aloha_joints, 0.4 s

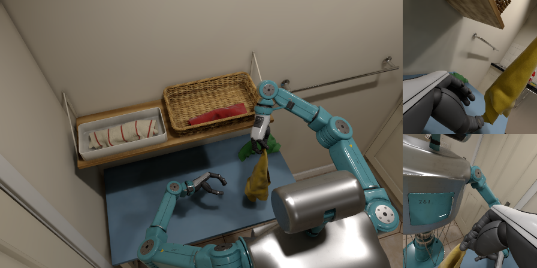R joints 105 7 -72 59 134 -110 -49, 399 -21 457, -29 -19 -94, -58 81 2, 0, tips 9 49 121, 19 34 118, 2 55 129. L joints 41 49 -54 87 133 -53 -13, 430 128 184, -50 -78 -38, -84 54 0, 33, tips 15 -23 124, 21 -71 125, 4 -71 125. Torso joints 353. Base. Camera -164 346 1386, 60 -14 -79, -27 -96 -3
[0.721, 0.854, -0.935, 1.514, 2.322, -0.920, -0.220, 0.34, 0.015, -0.023, 0.124, 0.021, -0.071, 0.125, 0.004, -0.071, 0.125, 1.830, 0.122, -1.250, 1.028, 2.334, -1.927, -0.851, 0.00, 0.009, 0.049, 0.121, 0.019, 0.034, 0.118, 0.002, 0.055, 0.129, 0.353, 0.000, 0.000, 0.000]

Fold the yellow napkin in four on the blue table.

[0.756, 0.802, -0.944, 1.435, 2.322, -0.995, -0.246, 0.34, 0.015, -0.023, 0.124, 0.021, -0.071, 0.125, 0.005, -0.071, 0.125, 1.896, 0.055, -1.376, 0.952, 2.416, -2.015, -1.063, 0.00, 0.020, 0.079, 0.103, 0.018, 0.023, 0.112, 0.006, 0.034, 0.117, 0.355, 0.000, 0.000, 0.000]
